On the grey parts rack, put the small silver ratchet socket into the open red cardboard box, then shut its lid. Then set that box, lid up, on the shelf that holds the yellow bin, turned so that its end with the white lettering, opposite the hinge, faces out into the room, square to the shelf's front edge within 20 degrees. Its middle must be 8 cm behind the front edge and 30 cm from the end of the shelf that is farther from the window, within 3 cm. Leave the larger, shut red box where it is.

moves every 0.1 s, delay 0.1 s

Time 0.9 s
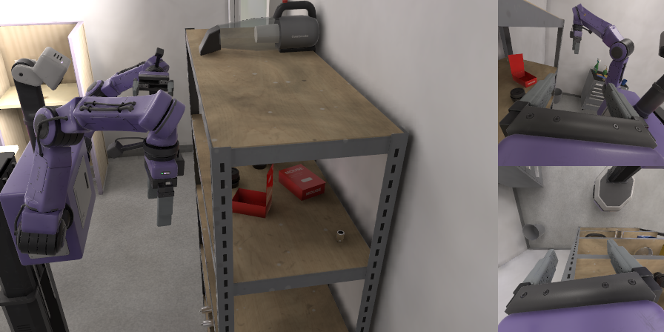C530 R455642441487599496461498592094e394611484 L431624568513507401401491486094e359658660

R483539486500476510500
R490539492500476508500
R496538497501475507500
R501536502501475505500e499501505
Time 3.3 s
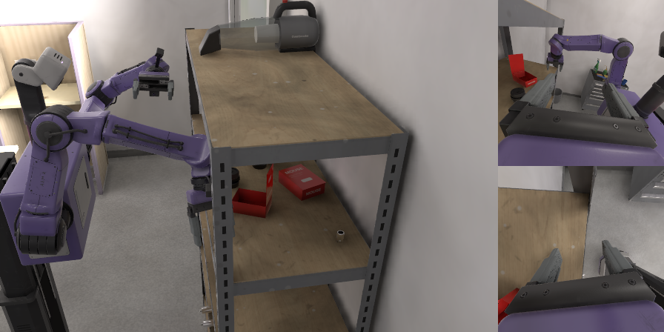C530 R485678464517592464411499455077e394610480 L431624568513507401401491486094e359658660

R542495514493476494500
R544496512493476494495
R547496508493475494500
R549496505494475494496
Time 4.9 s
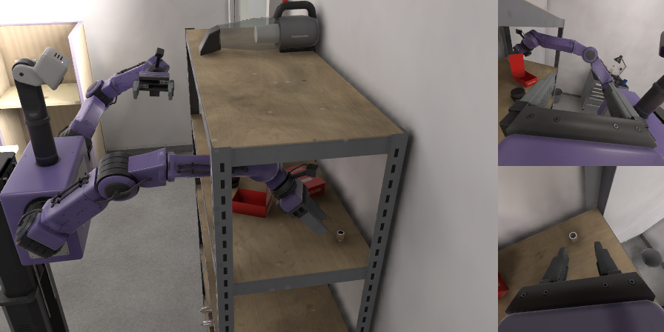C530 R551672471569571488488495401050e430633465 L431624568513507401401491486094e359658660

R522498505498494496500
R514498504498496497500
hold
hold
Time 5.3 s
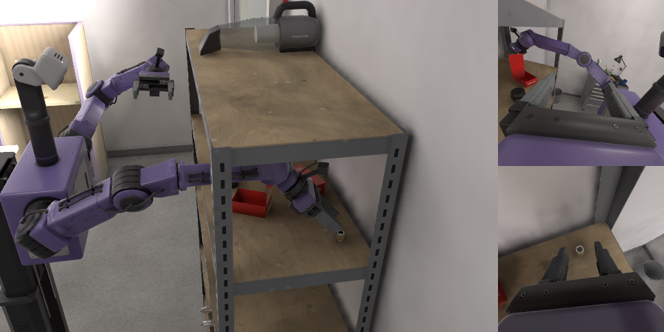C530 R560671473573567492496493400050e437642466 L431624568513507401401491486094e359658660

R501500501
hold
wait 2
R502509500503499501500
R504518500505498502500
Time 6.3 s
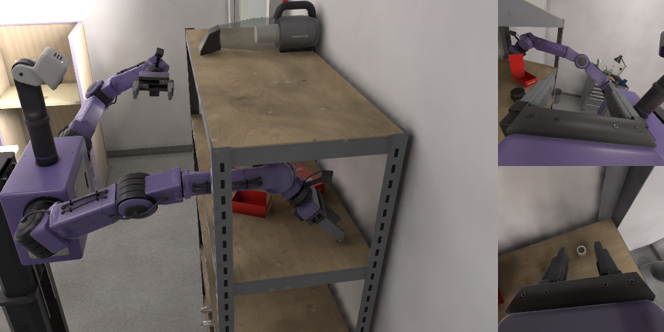C530 R562677473572569497499497400050e440648466 L431624568513507401401491486094e359658660

R507510501
hold
hold
R500500499500500500460
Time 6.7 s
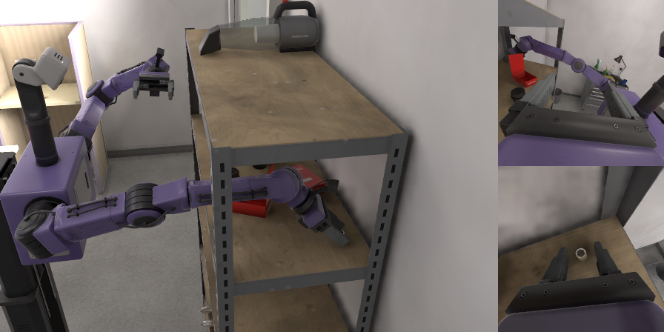C530 R565682473572570500500500400050e443655467 L431624569513507401401491486094e359658660

R500500499500500500460
R500500500500500500461
hold
hold
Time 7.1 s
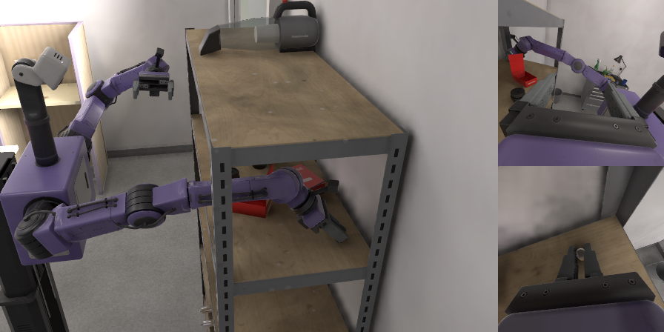C530 R565682473572570500500500400016e443656468 L431624568513507401401491486094e359658660

hold
R493491500
R484483501501499501500
R469477502502498503500e472445479
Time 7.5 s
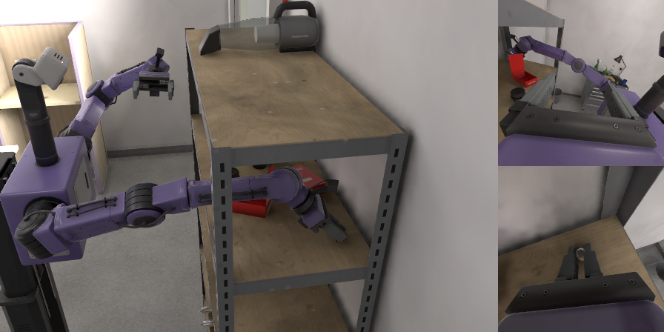C530 R565681473572570500500500400016e443655467 L431624568513507401401491486094e359658660

R455478505504498504500e462438475
R441482507505497506500e453436472
R432486510506497506500e447442470
R427490513507497507500e444450471
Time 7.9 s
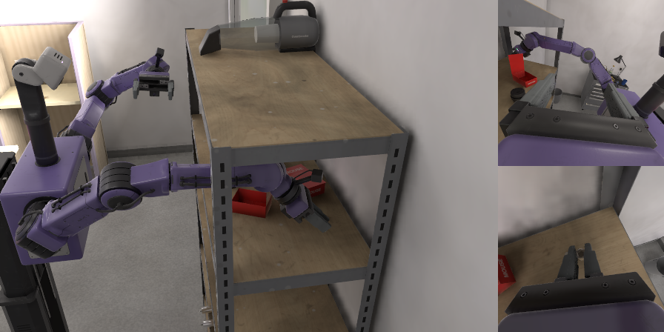C530 R551674475569572504502504400016e432637460 L431624569513507401401491486094e359658660

R426492516507497507500e444458474
R427493519507497507500e446465478
R429494524506496506500
R434495530506497505500
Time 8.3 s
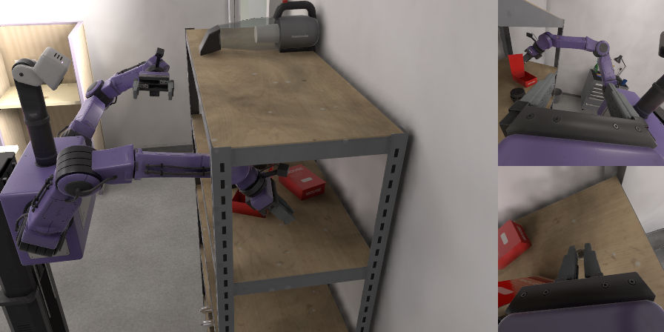C530 R529671479564576512505511401016e415622451 L431624568513507401401491487094e359658660

R442495537506497503500e462485487
R455495544506498502500
R469496549505498501500
R483497549504499500500e497496510
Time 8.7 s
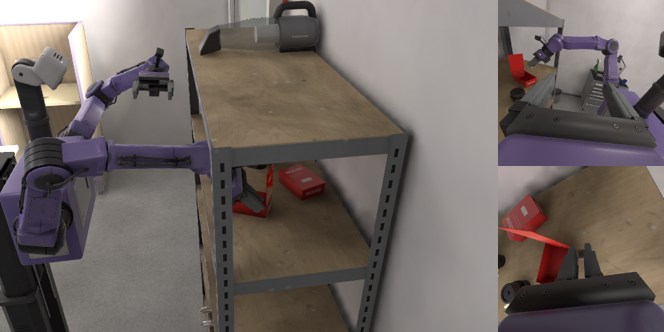C530 R511670490562576518507518402016e401616447 L431624568513507401401491487094e359658660

R493497546503499499500e505498513
R499498540503500499500
R502498531
R502499521502500499500
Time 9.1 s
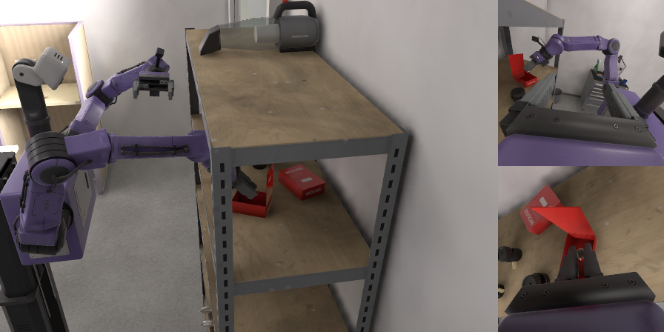C530 R508669503562575521508521402016e401614451 L431624569513507401401491486094e359658660

R502499512
R501499506
hold
hold
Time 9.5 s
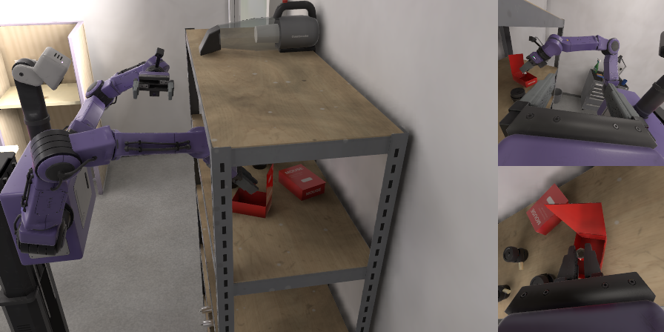C530 R508669509563575522508522403016e403614454 L431624569513507401401491486094e359658660

hold
R504503498496506500500
R507506497491511501500
R507512498487516500500
R503516500485518498500
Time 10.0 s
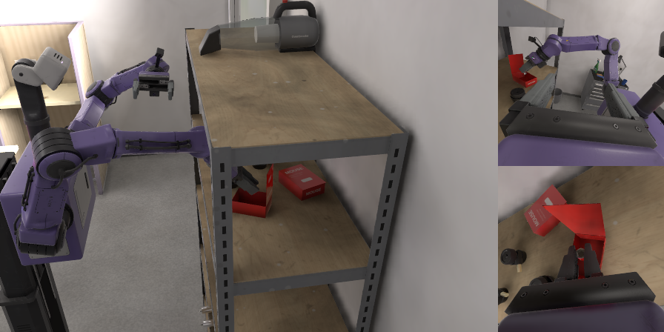C530 R509669508563575518504520402016e403613457 L431624568513507401401491486094e359658660

R499521501486518496500
R495523501488516495500
R494522500491512496500
R496519499
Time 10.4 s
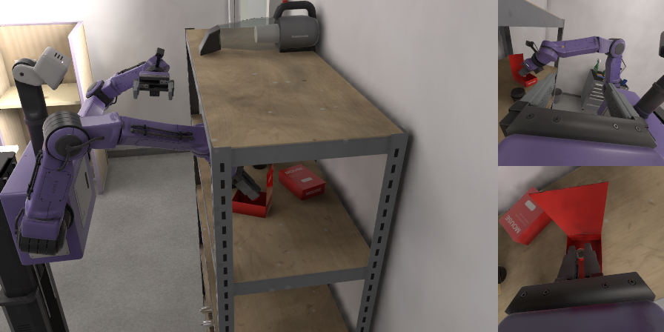C530 R510675509566575494486505401016e401612475 L431624569513507401401491486094e359658660

R498513499497504499500
R499507499499501500510
hold
R499500500500500500500
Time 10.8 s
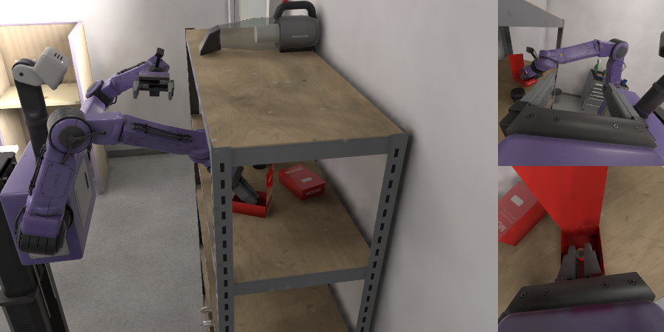C530 R509680508567573486479500402016e400613483 L431624569513507401401491486094e359658660

hold
R500500500
hold
hold
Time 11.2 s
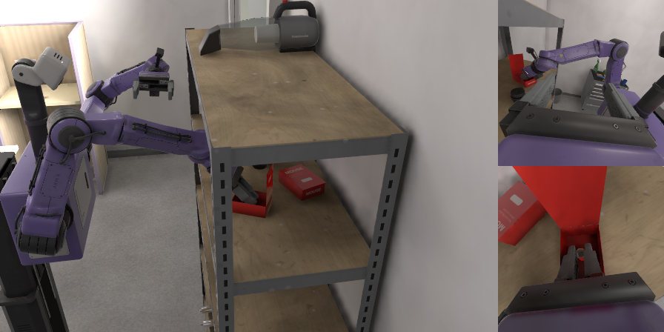C530 R509680508567573486479500402027e400613483 L431624568513507401401491486094e359658660

hold
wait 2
R501489499501499501500
R502479496502497503500e501498484
R505473490504492506500
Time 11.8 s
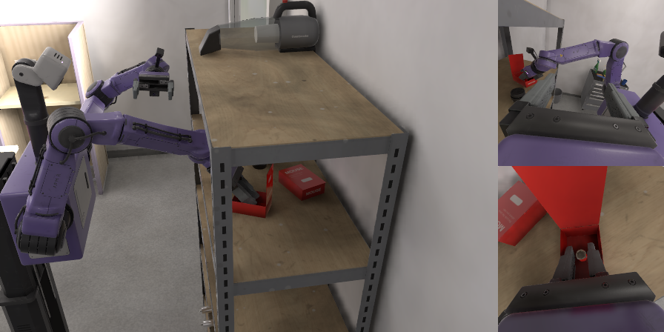C530 R509680508567573486479500402026e400613482 L431624569513507401401491486094e359658660

R506477481506488509500
R506486470510485510500
R505495459512484510500
R503501453514484509500
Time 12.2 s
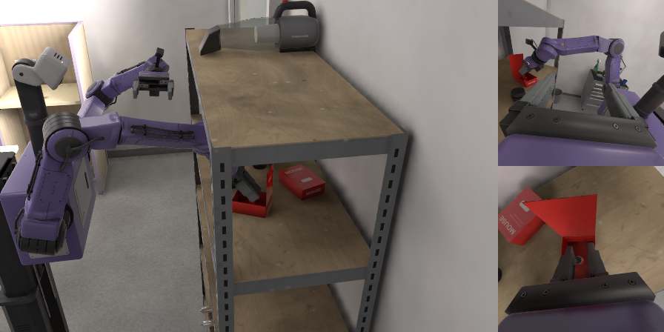C530 R510673504562578497489504401026e403612469 L431624569513507401401491486094e359658660

R503503453514486508500
R506502460513488507500
R512501469511490507500
R521498484510491507500
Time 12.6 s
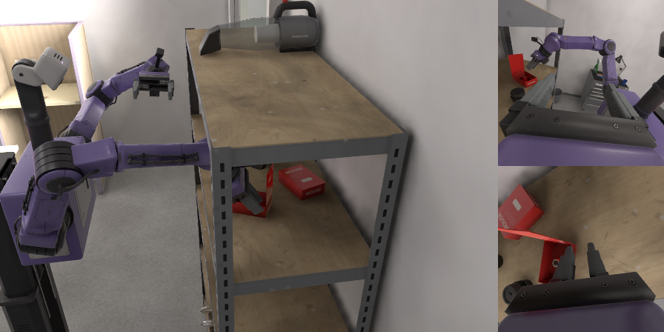C530 R512673490553583518504519402026e406618446 L431624568513507401401491486094e359658660

R529495498510492508500
R535490514511492510500
R537486526514491511500
R532483535517490511500
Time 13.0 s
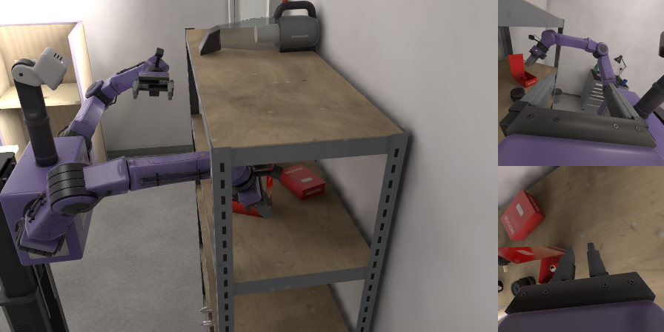C530 R519672487544584532511530405026e416627442 L431624568513507401401491486094e359658660

R524481539520490510500
R514481538521490509500
R506481534522491508500
R498483528518493505500
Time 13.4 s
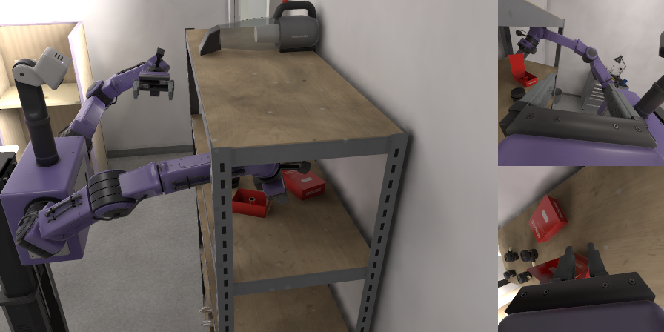C530 R528666498529581551516549414026e431637453 L431624569513507401401491486094e359658660

R491485522513495503500e504509495
R479489517507497500500
R469492514504499498500
R460497512502499495500
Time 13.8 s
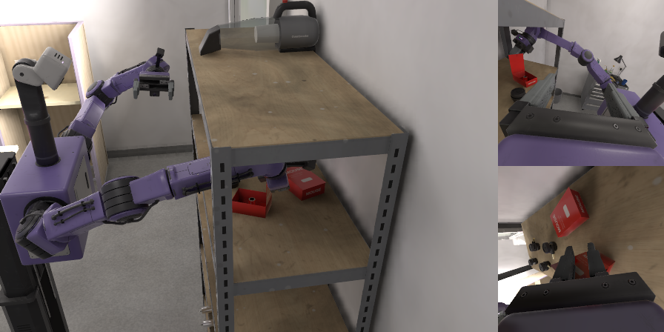C530 R526662506521572566518563425026e434642454 L431624569513507401401491486094e359658660

R455503513501499494500
R456510513498500491500
R460517514494503488500
R469521513489505486500
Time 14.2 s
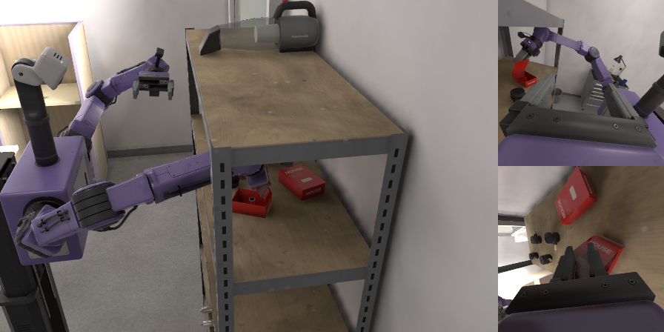C530 R514662509525570567522563426026e424636439 L431624568513507401401491486094e359658660

R476522511486507485500
R483521509485508485500
R489519507486508486500
R494514504490506490500
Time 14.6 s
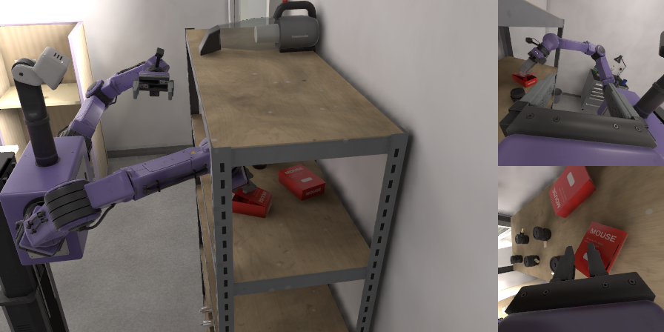C530 R505668513541572555526549417026e415630434 L431624568513507401401491486094e359658660

R497507501e489486510
R499497499495504497500e490487512
R500489497494507497517
R499487496491511496500
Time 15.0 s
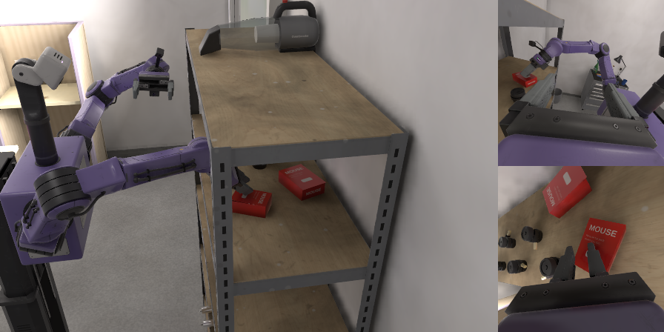C530 R504672514550573547525539412026e410625437 L431624569513507401401491486094e359658660

R499489495489514495532
R500494495487516495500
R502497494487518495516
R503500493487519496500
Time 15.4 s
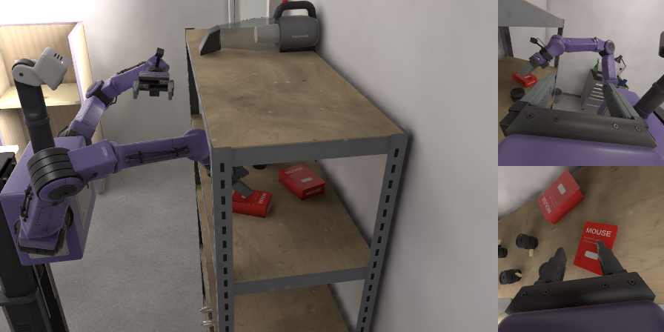C530 R504668513558574534517530406059e405618445 L431624568513507401401491486094e359658660

R504502492487519497516
R506503492487519498500
R507505492488520500503
R510506493488519502500
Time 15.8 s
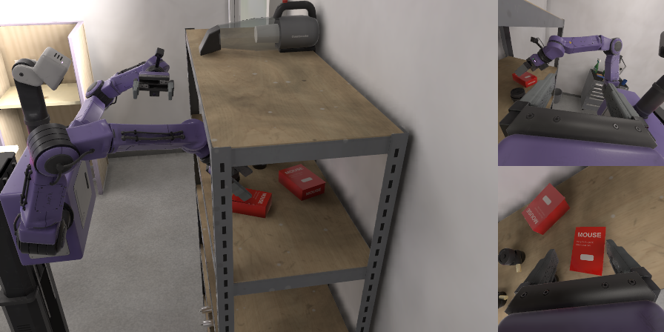C530 R505668510566575508496514401091e400612460 L431624568513507401401491486094e359658660

R511508494490519504500
R509506496492514504500e511505536
R506505497495510504500
hold
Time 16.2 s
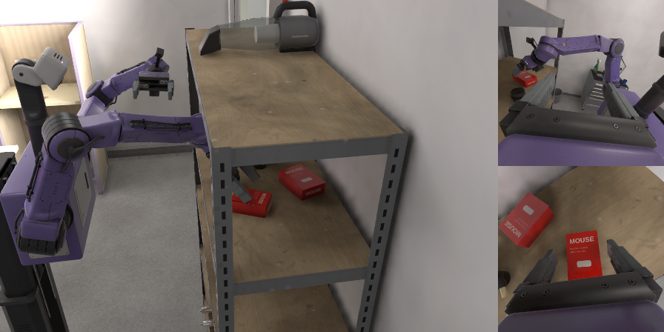C530 R508670508563577486476503403094e403612473 L431624569513507401401491486094e359658660

hold
hold
hold
R501500500
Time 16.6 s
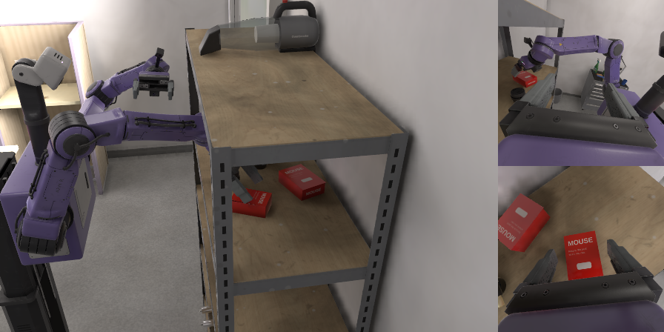C530 R508671508560578482471500404094e404613477 L431624568513507401401491486094e359658660

hold
R498500496
R493501489
R490503484
